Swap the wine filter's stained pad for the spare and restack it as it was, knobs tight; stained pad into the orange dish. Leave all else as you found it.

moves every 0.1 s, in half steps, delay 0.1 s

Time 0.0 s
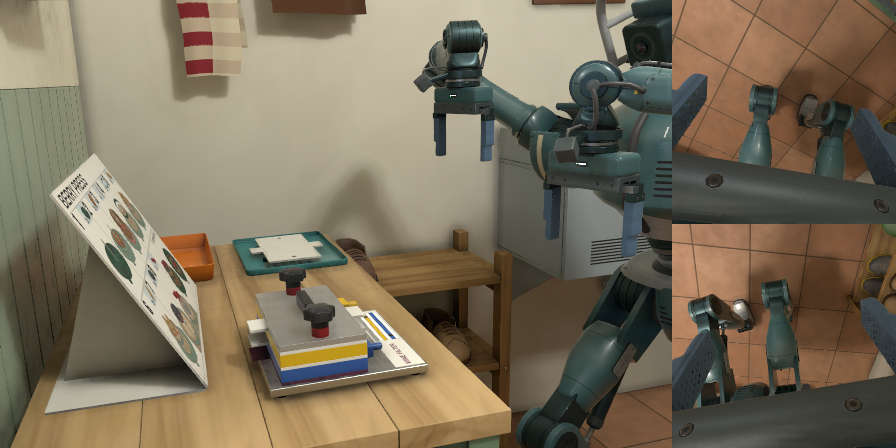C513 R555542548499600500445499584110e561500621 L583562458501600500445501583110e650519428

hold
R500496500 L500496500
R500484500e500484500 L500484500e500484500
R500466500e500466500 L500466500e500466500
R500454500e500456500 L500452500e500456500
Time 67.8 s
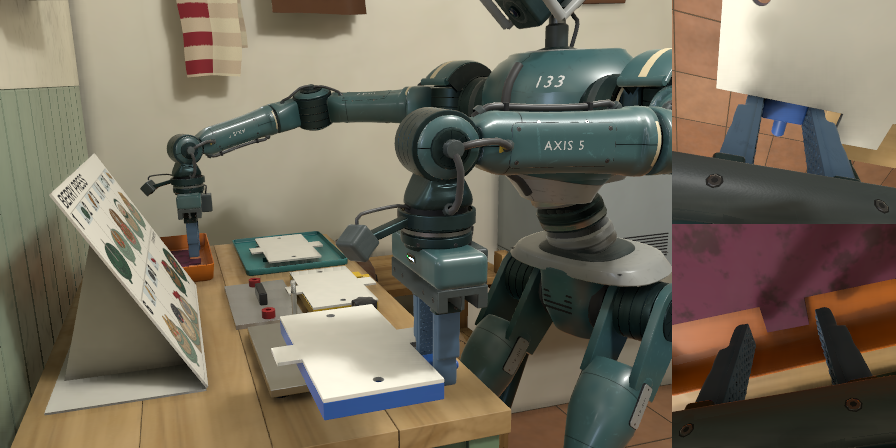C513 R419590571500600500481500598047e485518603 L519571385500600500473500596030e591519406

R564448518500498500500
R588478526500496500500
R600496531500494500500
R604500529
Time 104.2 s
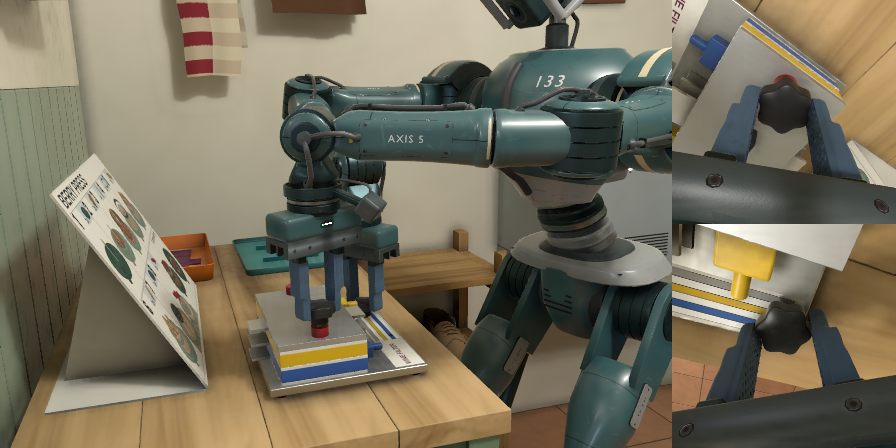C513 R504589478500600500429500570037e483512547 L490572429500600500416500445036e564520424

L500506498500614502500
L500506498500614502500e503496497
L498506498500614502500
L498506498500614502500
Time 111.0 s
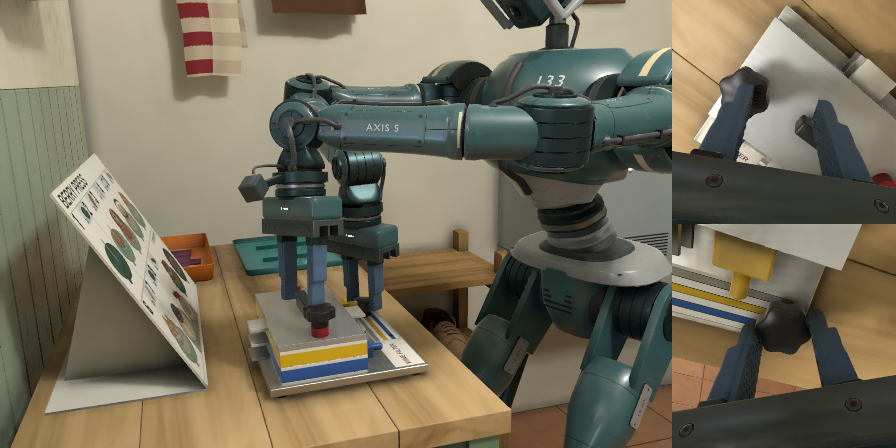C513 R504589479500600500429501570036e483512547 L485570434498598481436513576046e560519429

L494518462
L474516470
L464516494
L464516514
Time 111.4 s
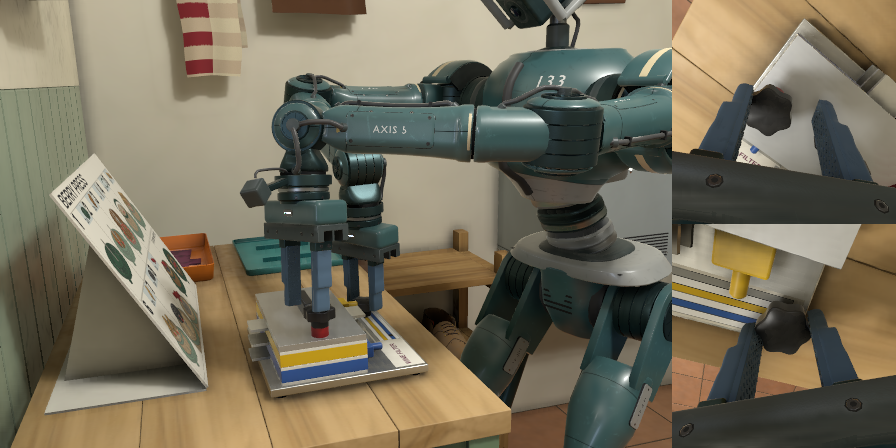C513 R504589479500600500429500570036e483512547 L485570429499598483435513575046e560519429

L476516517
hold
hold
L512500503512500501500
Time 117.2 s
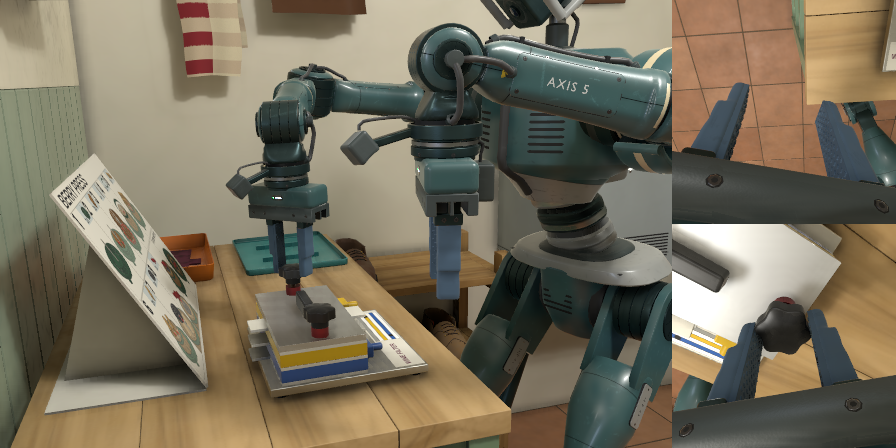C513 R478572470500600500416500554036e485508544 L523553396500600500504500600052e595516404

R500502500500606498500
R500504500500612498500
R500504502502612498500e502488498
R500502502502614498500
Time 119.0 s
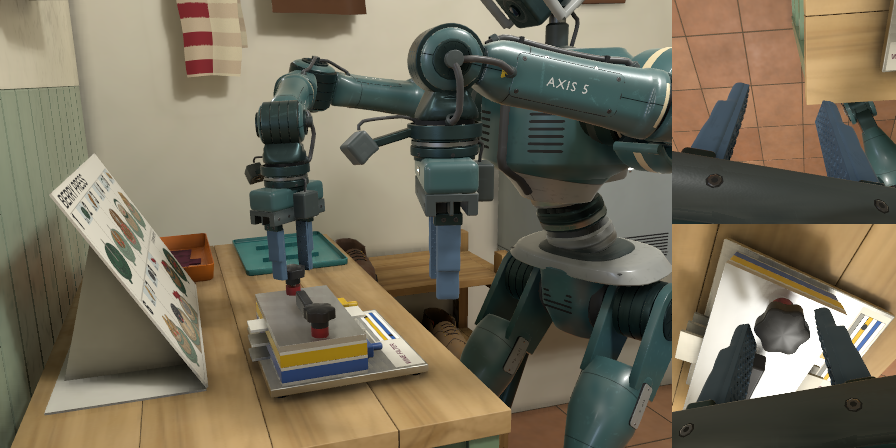C513 R478572470500600500560500580046e485504544 L523553396500600500504500600052e595516404

R500472502498500518500
R504480511497500522500
R504496519497500522500
R503502515
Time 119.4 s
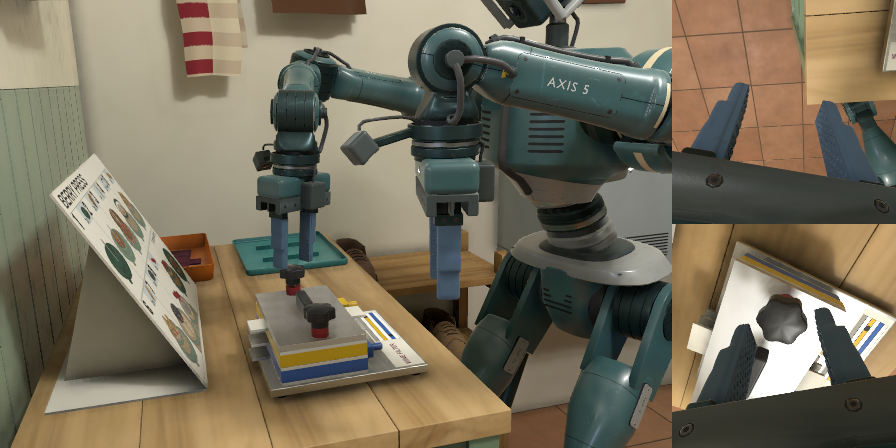C513 R478568470489599498560508580046e486500545 L523553396500600500504500600052e595516404

hold
R500502500500500500500
hold
hold
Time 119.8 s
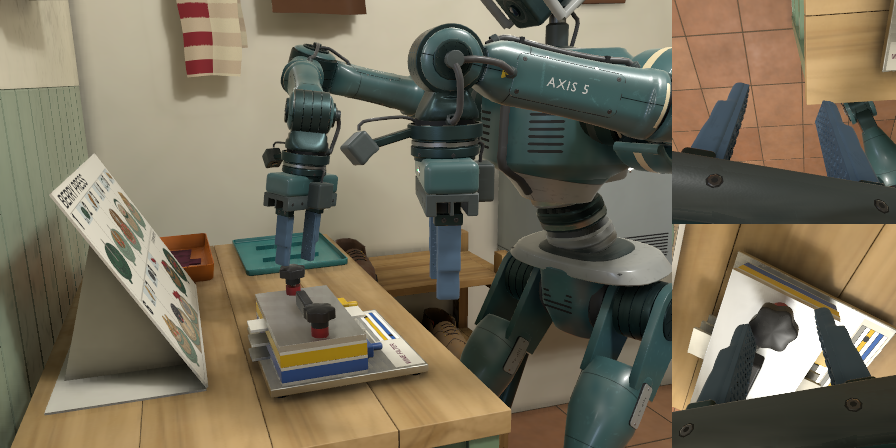C513 R478568472484599497559512580046e485498547 L523553396500600500504500600052e595516404

R500506500
R498512502
R485514513
R476514525
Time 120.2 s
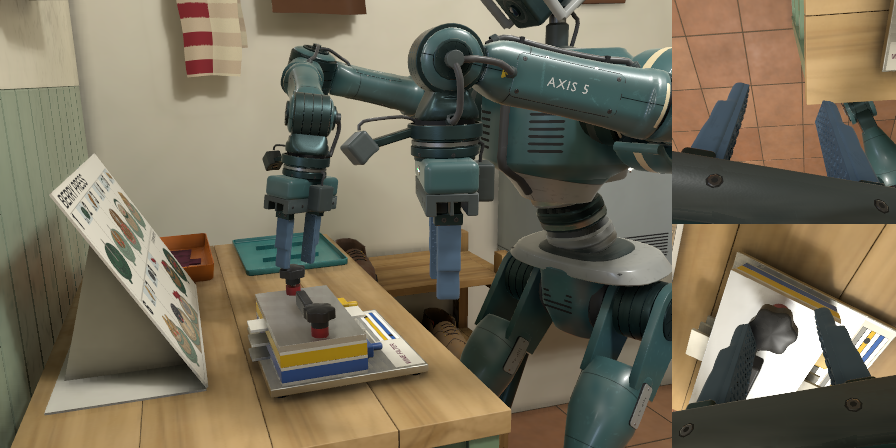C513 R478569472484599497559512580046e485499547 L523553396500600500504500600052e595516404

R488516536
R512516540
R532518523
R541520501
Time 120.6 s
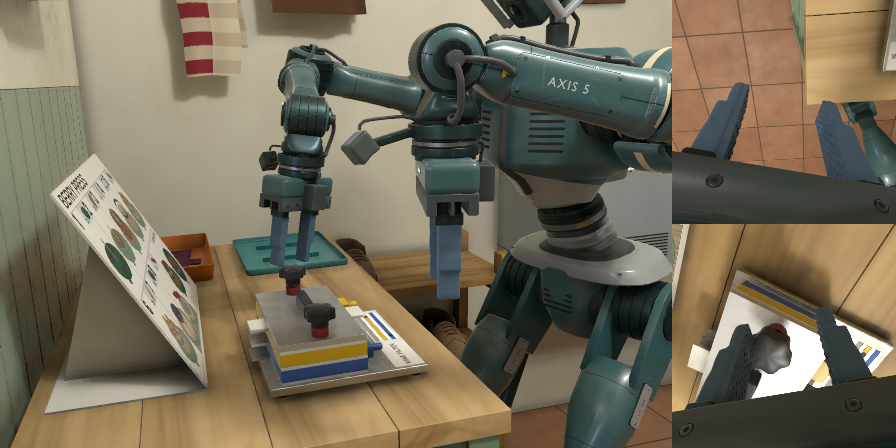C513 R476570476483598495559514579047e483499553 L523553396500600500504500600052e595516404

R532520476
R515520460
R489520465
R471518481505498497500
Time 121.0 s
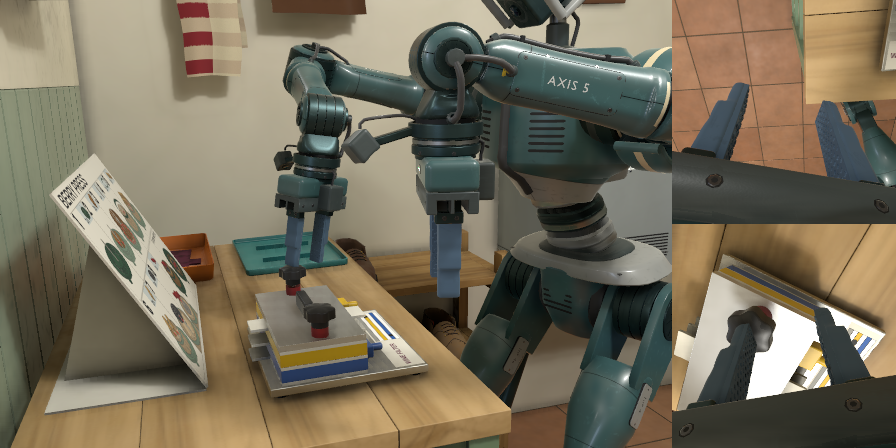C513 R482570475482598495560515579046e485498549 L523553396500600500504500600052e595516404

R466516505
R472514524
R489514539
R513514542
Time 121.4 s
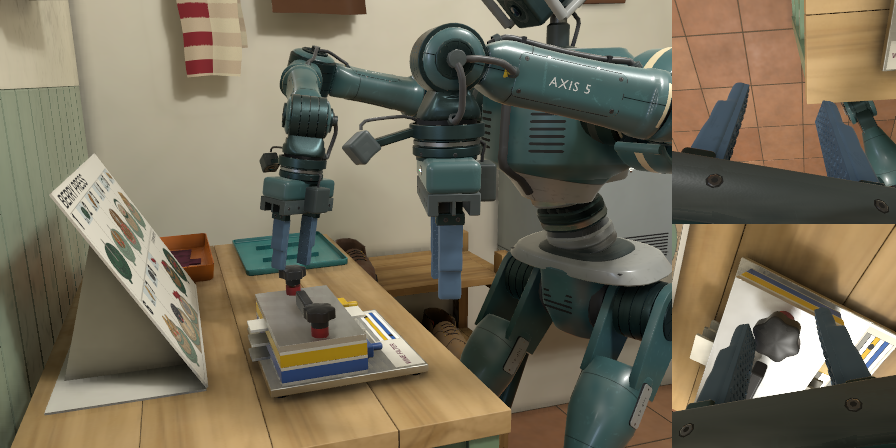C513 R476570473483598496559514580047e484500549 L523553396500600500504500600052e595516404

R534516524
R543520501
R534522477
R515522462
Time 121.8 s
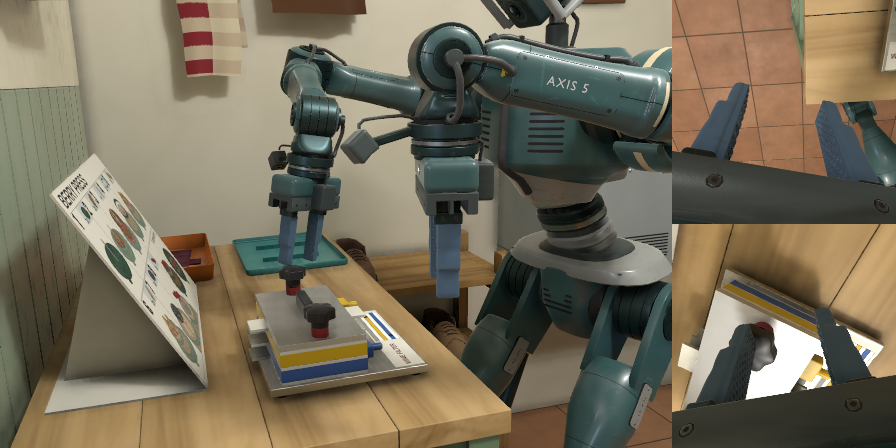C513 R480570478482598496560515579047e484498553 L523553396500600500504500600052e595516404

R489520467
R472518479
R467516503
R472516524
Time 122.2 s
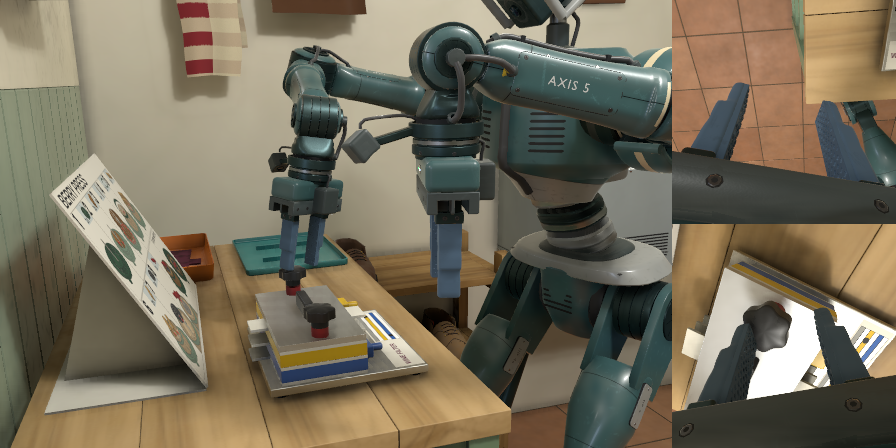C513 R479570472482598496559514579045e485500547 L523553396500600500504500600052e595516404

R489514539
R513514542
R534518524
R543520501
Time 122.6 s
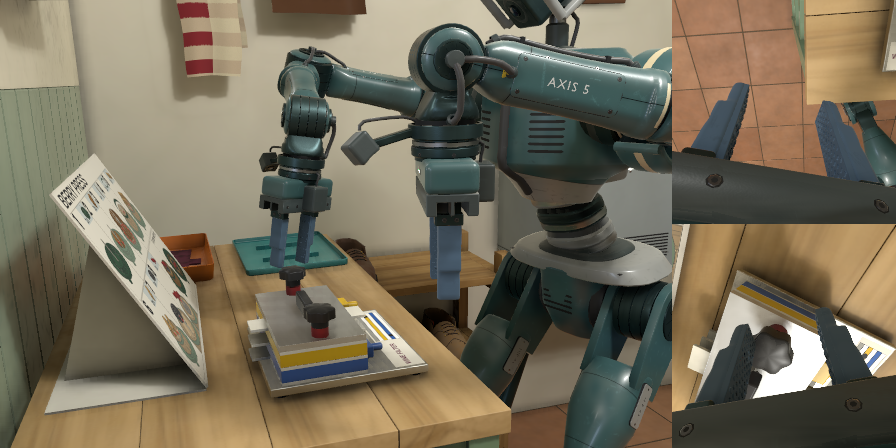C513 R476570477482598495559515579047e483500553 L523553396500600500504500600052e595516404

R534520477
R515522462
R489520467
R472518479
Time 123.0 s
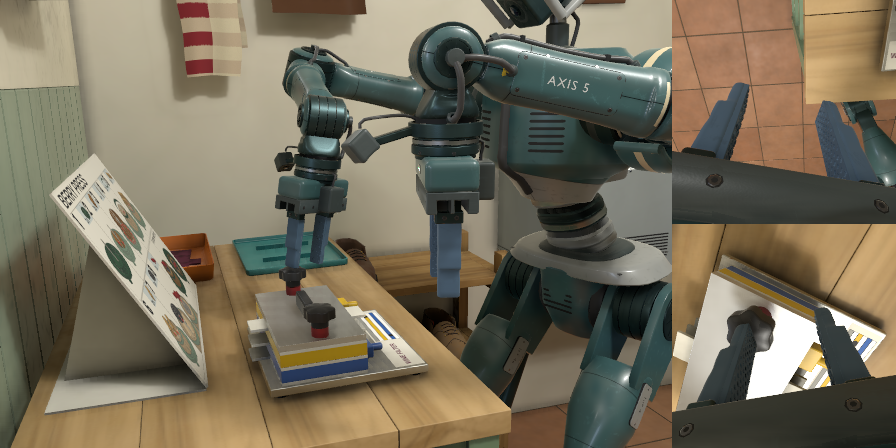C513 R482570475482598496560515579046e485500549 L523553396500600500504500600052e595516404

R467516503
R472514524
R489514539
R513514542
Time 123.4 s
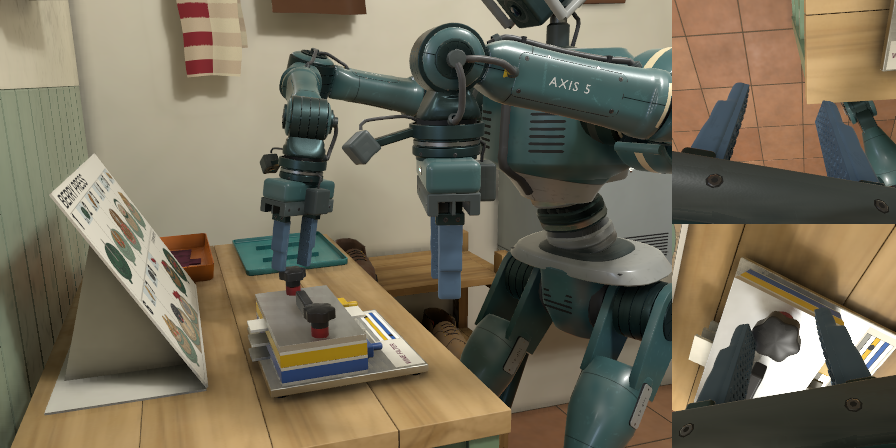C513 R476570473483598496559514580047e484501549 L523553396500600500504500600052e595516404

R534518524
R541520499
R532520476
R515522462
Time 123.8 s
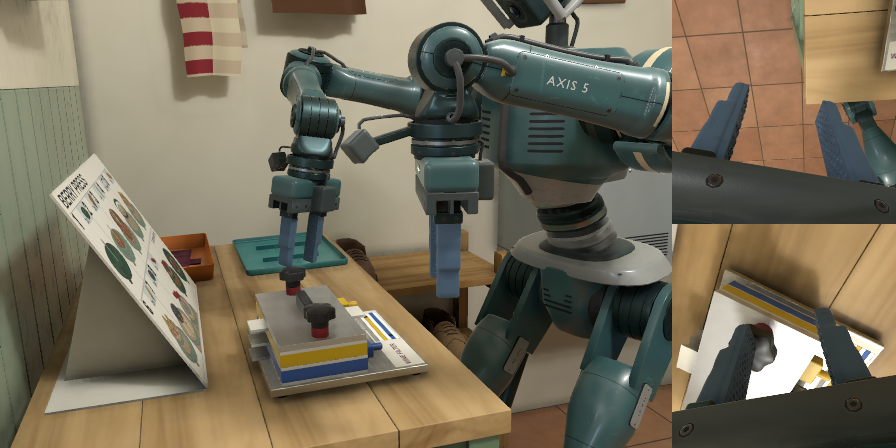C513 R480570478482598496560515579047e483500553 L523553396500600500504500600052e595516404

R489520465
R472518479
R467516503
R472514524
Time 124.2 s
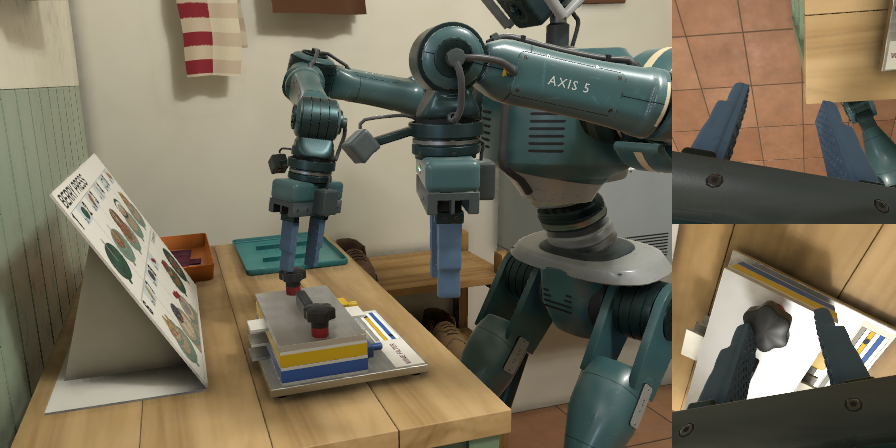C513 R479570472482598496559514579045e485501547 L523553396500600500504500600052e595516404

R489514539
R511514543
R516516530
hold
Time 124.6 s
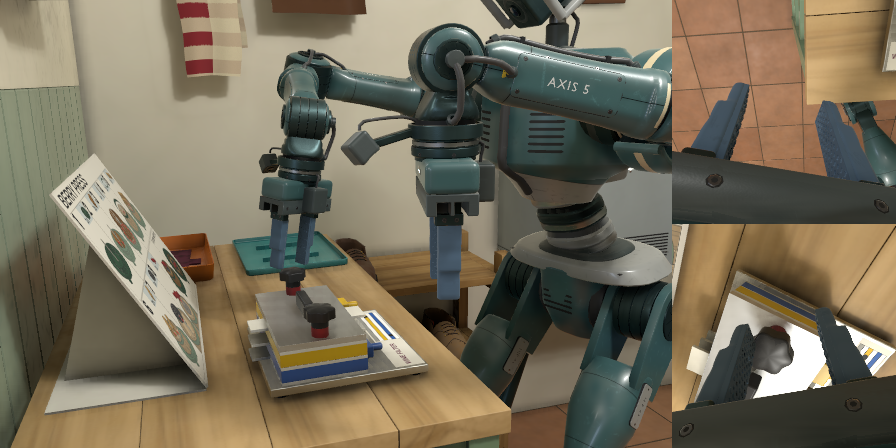C513 R476571477482598495559514579047e483501553 L523553396500600500504500600052e595516404

R503514507
hold
R503510505505500495500
R503498488507500487500
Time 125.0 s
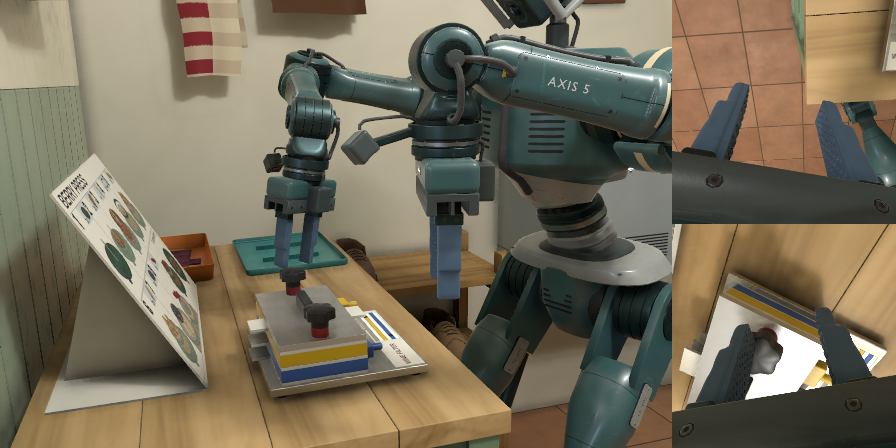C513 R477571478482598495559514579047e483501554 L523553396500600500504500600052e595516404

R503484468506500481500
R504484454505498477503
R502494455503498478500
R502510472501500486500
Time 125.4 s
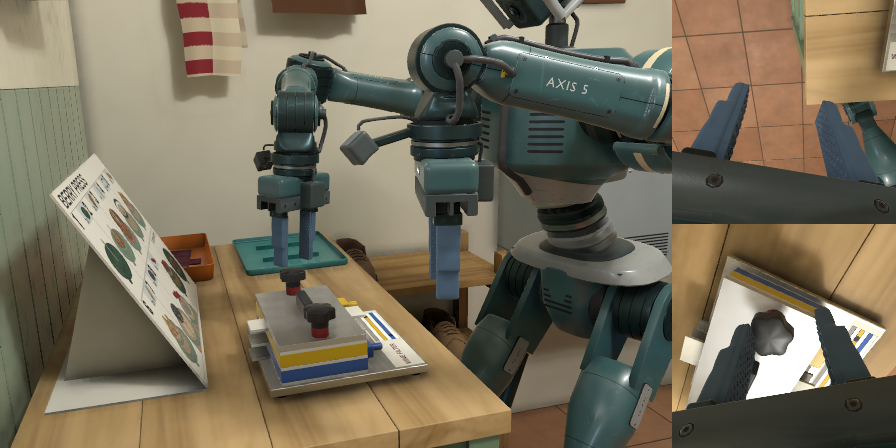C513 R478569474492600498560506580046e484503548 L523553396500600500504500600052e595516404

R500520490
R500518500
R498512500
R500506500
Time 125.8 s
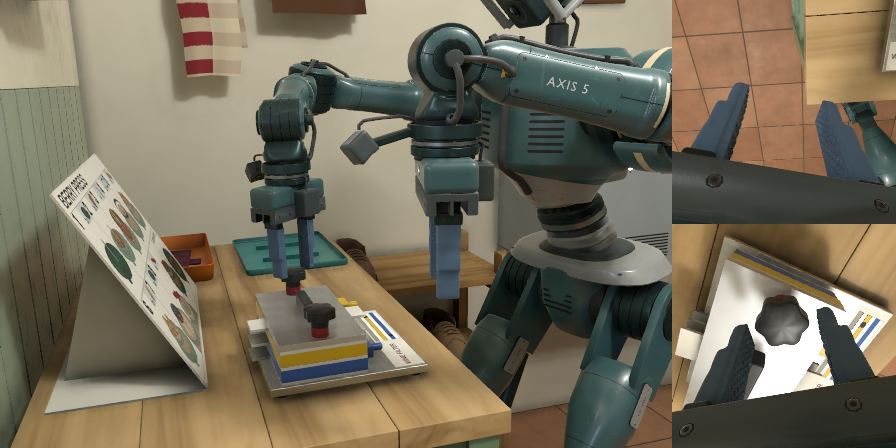C513 R478571469500600500560500580049e485506544 L523553396500600500504500600052e595516404

R500502500
hold
R500500500500500500460
R500500500500500500460
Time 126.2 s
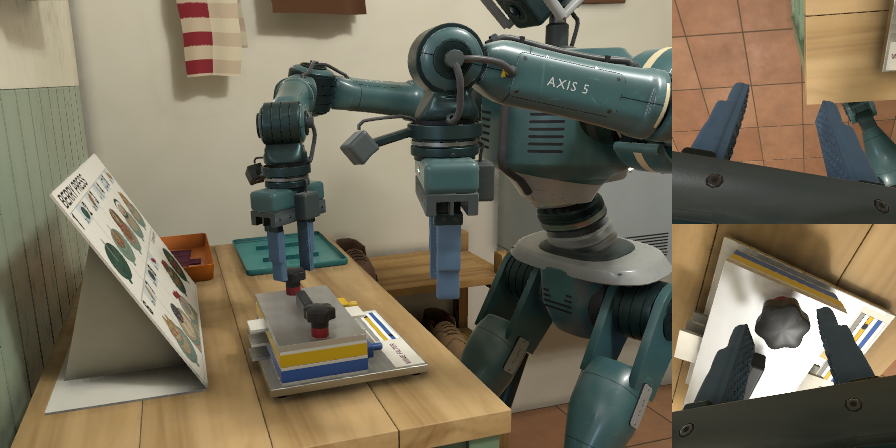C513 R478572469500600500560500580049e485506544 L523553396500600500504500600052e595516404

R500500500500500500460
R500500500500500500462
R500500502500504500500
R500500502502530500500
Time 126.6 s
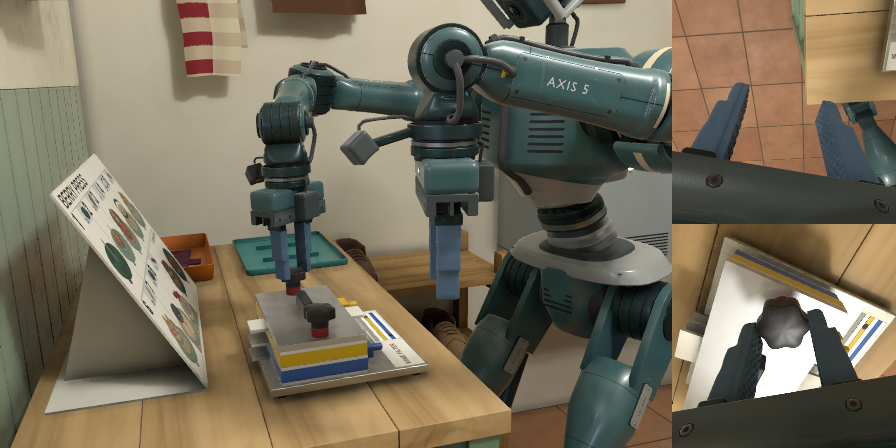C513 R478572469500600499560500580036e485506544 L523553396500600500504500600052e595516404

R500500500502558498500
R500500502502572498500
R502500502502574498500
R502500502502574498500
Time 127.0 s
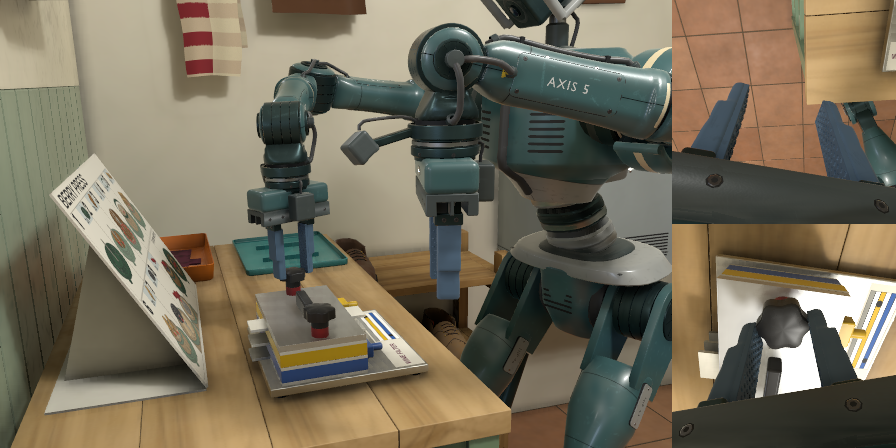C513 R478572469500600499584501554036e485506543 L523553396500600500504500600052e595516404

R502500502503574497500
R503500503503574497500e505486497
R503500503503574497500
R505500503503574497500
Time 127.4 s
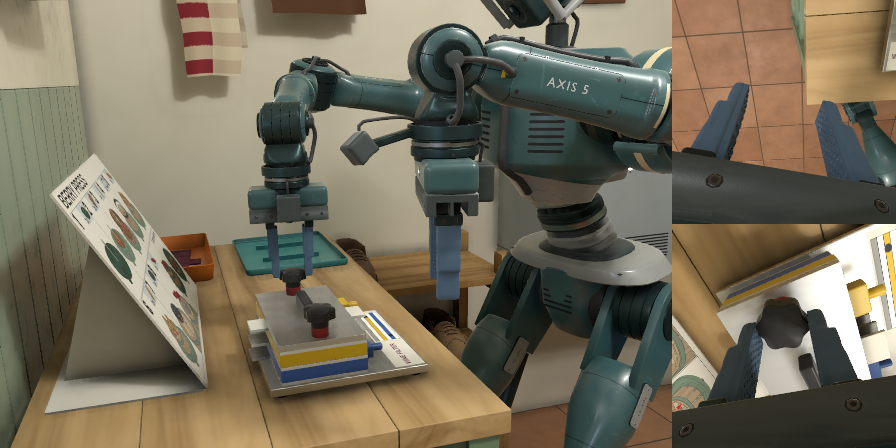C513 R477572469499600499600501503036e486504543 L523553396500600500504500600052e595516404

R505500503501572496500
R505500503501556496500
R502500500500474500500
hold
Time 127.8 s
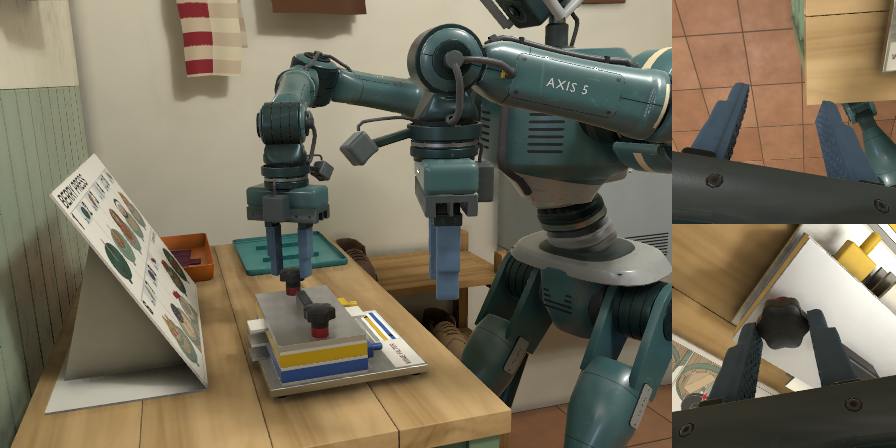C513 R477572469499600499590501457036e486502543 L523553396500600500504500600052e595516404

hold
hold
hold
R500500498500498500516
hold
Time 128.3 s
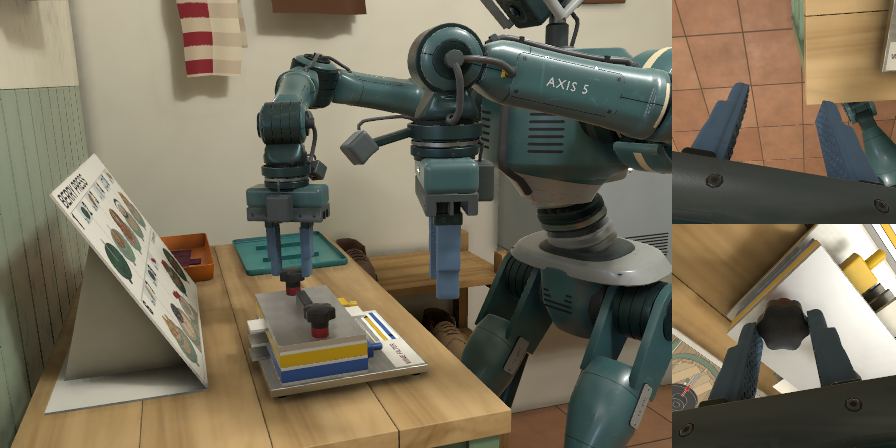C513 R477572469499600499597501474036e486503543 L523553396500600500504500600052e595516404

hold
R500500500
hold
hold
R500488500
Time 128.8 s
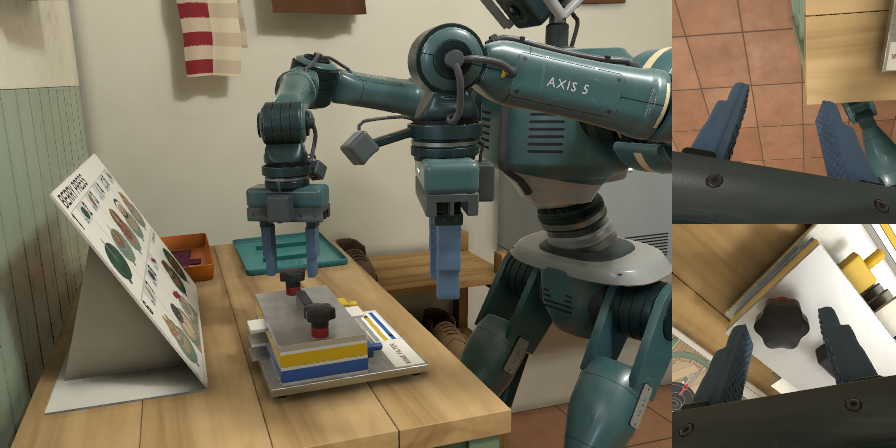C513 R477572469499600499597501475052e486503543 L523553396500600500504500600052e595516404

R500468502
R510448512
R526436528
R544440549
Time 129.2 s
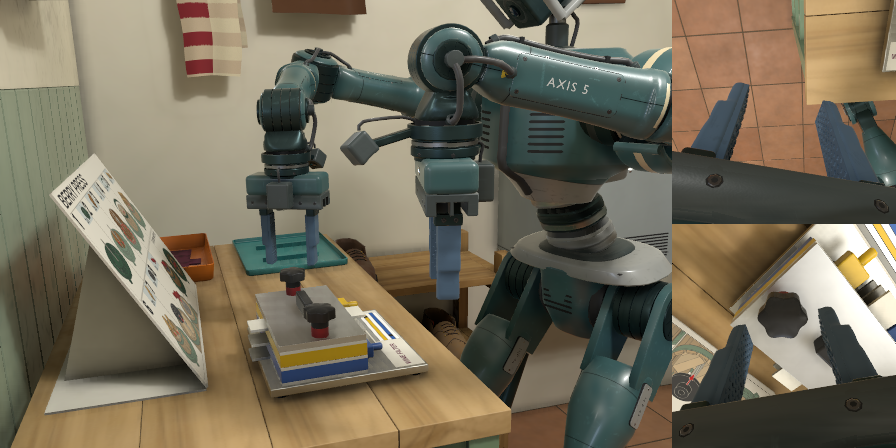C513 R478566470499600499597501475052e486500544 L523553396500600500504500600052e595516404

R559456566500500498500
R567468575e495464569
R567474575502500498500e500466564
R557478564
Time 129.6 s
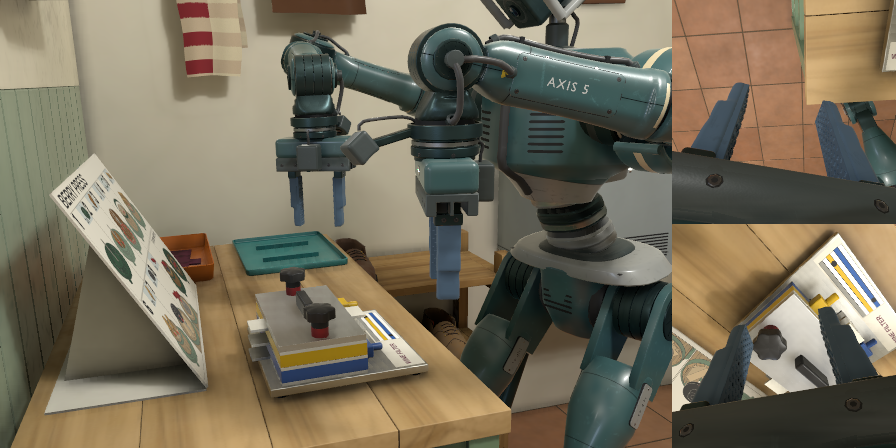C513 R490556482499600499597501475052e485491558 L523553396500600500504500600052e595516404

R541484546
R525492526
R510498510
hold
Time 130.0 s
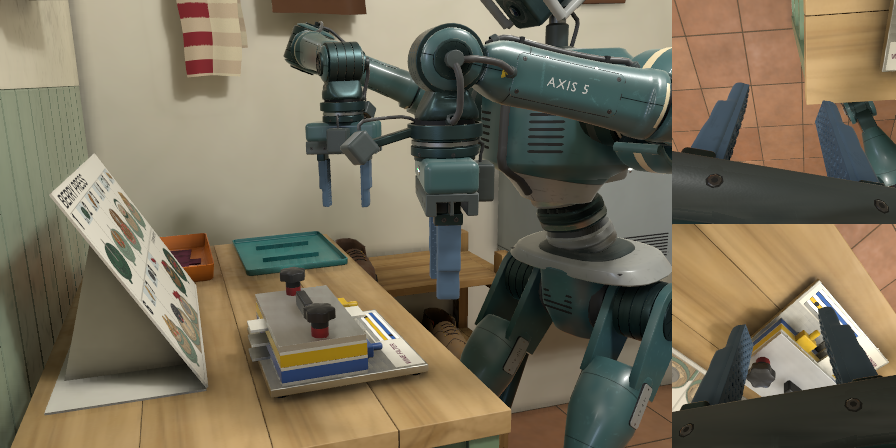C513 R499552493499600499597501475052e485488566 L523553396500600500504500600052e595516404

hold
hold
hold
hold
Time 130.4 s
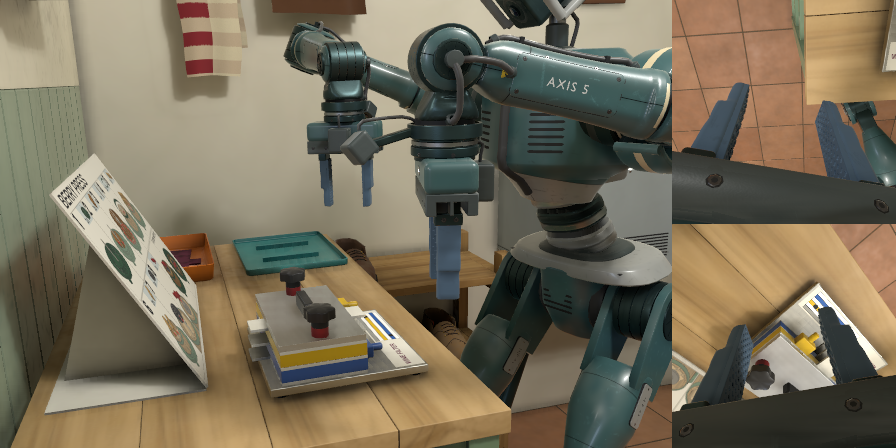C513 R499552493500600500597500475052e485488567 L523553396500600500504500600052e595516404

hold
hold
hold
hold
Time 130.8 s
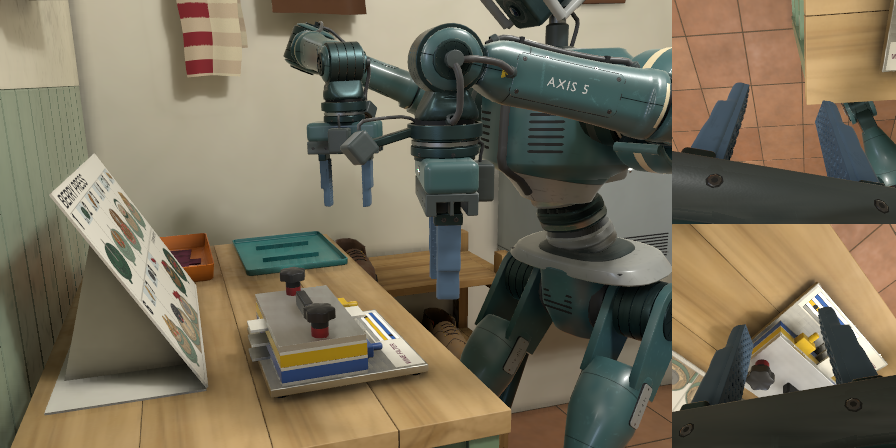C513 R499552493500600500597500475052e485488566 L523553396500600500504500600052e595516404

hold
hold
hold
hold
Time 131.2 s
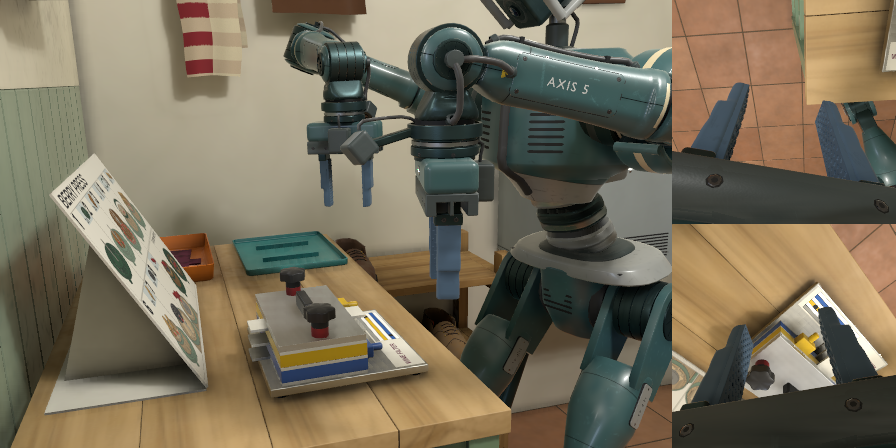C513 R499552493500600500597500475052e485488566 L523553396500600500504500600052e595516404

done
